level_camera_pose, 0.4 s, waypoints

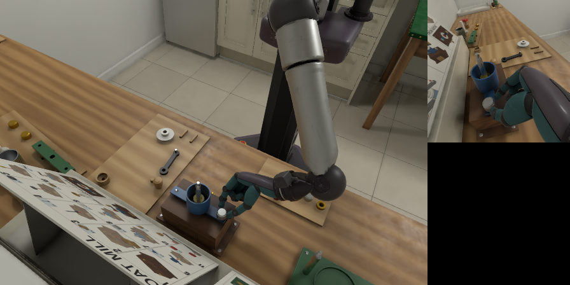R 47 625 358, -60 71 -37, -52 0 86, 8, tips 12 29 125, 16 59 125, 6 44 74, -10 40 66, -22 39 60. Base. Camera 730, 2 74 67, 100 -3 0
R512656339440571463448500586008t500500500i500500500m500500500r500500500l500500500 B500500500

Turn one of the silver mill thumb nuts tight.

R508656332439571464449500586005t505505500i500503501r500500501 B500500499
